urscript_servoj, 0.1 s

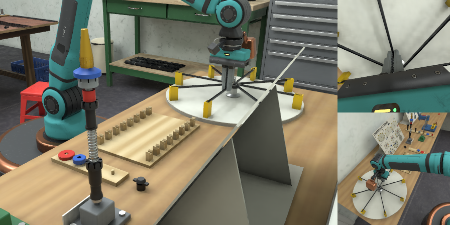R joints -19 12 100 0 68 -88, 720 226 53, 0 0 -100, -96 -29 0, 4. Camera 1351 -613 403, -67 63 -39, 68 73 2
servoj([-0.3288, 0.2106, 1.7441, 0.0035, 1.1850, -1.5336])
rq_move(246)

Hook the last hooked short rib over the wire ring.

servoj([-0.3287, 0.2124, 1.7474, 0.0037, 1.1800, -1.5338])
